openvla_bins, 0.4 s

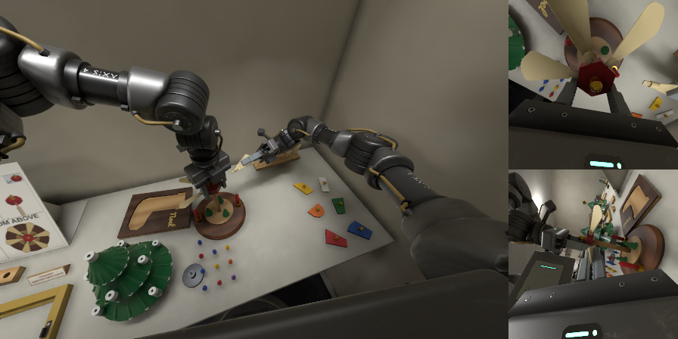R -34 -25 598, -82 45 -36, -25 28 93, 2. L -120 61 519, 0 68 73, 72 -51 47, 51. Base. Camera 607, 0 -68 -74

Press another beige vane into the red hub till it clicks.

106 145 110 117 113 137 0 128 128 128 128 128 128 97 128 128 128
